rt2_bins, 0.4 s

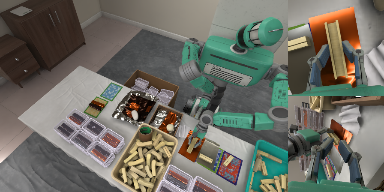R 400 -66 93, 90 -8 -42, -42 4 -91, 13. L 565 -22 37, 48 -4 -88, -9 -100 0, 28. Base. Camera 1079 -101 1095, -53 -29 -80, -48 88 0

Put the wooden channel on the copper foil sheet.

0 128 128 128 128 128 128 227 128 128 117 128 128 128 215 128 128 128
